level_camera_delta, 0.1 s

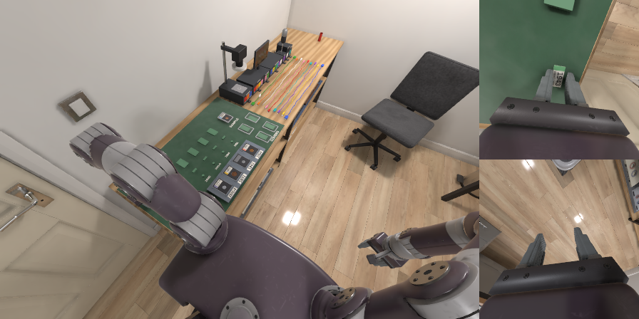R 484 770 94, 0 100 0, -52 0 86, 57. L -415 825 317, -2 100 -2, -52 -3 -85, 27. Base. Head 31 56. Camera 1650, 0 83 56, 100 0 0

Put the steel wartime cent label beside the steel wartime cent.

R500500500500500500500 L497504490499477500500 B500500500
